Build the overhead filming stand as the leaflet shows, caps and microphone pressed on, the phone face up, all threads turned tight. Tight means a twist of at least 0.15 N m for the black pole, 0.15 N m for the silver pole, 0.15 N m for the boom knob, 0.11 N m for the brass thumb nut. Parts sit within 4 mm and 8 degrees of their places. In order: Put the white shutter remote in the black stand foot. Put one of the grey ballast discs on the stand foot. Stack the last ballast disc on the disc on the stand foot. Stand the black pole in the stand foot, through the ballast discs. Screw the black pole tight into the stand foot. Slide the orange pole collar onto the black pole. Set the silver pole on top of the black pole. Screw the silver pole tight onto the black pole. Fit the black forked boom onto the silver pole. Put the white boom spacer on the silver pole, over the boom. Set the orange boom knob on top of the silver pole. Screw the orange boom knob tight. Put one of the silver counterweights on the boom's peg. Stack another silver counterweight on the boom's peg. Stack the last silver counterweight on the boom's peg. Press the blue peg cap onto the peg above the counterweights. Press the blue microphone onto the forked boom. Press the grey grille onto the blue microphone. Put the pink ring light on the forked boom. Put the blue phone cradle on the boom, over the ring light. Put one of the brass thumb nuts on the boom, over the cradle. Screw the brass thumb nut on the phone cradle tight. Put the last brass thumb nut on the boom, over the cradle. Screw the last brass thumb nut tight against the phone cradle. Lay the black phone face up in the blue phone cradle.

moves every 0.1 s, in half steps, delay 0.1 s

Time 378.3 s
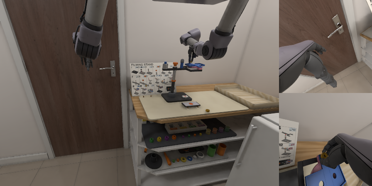C522 R610537526499600500567501574017t515530624i522563625m505562625r488543556l472540551e593506429 L412545492500600500518500402096t515512623i526395624m505394625r484394622l460398603e450503395

R500502500499606498500
R500500500499602498500
R502500499499590498500
R500500497499556498500
R500500497499520498500
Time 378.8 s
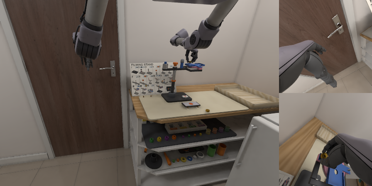C522 R610537526500600501600500496017t515530624i522562625m505562625r488543556l472540551e586493445 L412545492500600500518500402096t515512623i526395624m505394625r484394622l460398603e450503395

hold
hold
Rt502509498i500495499m500497499
R500502500498492501500t501503499i500498499m500499499
R500502500498460501500t500499500i500501500m500501500
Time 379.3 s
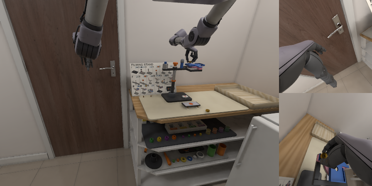C522 R610537526500600501600500492018t516530625i522563625m505562625r488543556l472540551e586492446 L412545492500600500518500402096t515512623i526395624m505394625r484394622l460398603e450503395

R500500500500426500500
R500500500500404500500t500499500i500501500m500501500
R501498502500394500500i500501500m500501500
R500498503502390499500t500497500i500503500m500503500
R498498501503388500500t499496500m500504500
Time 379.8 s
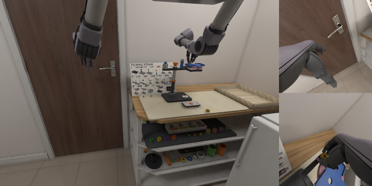C522 R610537526500600499571500571023t516527625i522565625m505564625r488543556l472540551e593506429 L412545492500600500518500402096t515512623i526395624m505394625r484394622l460398603e450503395

R500498500501388502500m500503500
R500496500501388502500t500499500m500502500r500499503l500499503
R499496498501390502500r500498506l500499504
R499498498501388502500t500501500i500501500r500498508l500499504
R500498500500388503500r500498506l500499505
